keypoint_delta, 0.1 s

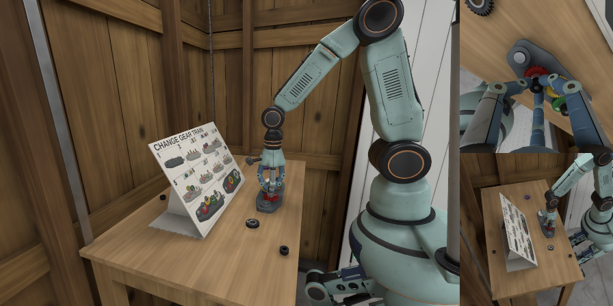R 141 343 698, 0 100 0, 10 0 99, 16, tips 0 -16 146, 15 4 146, -12 12 146. Base. Camera 404, -1 29 96, 100 2 0

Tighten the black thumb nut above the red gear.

R500499500496500516504500484t500516492i476497487m516478486 B500500500
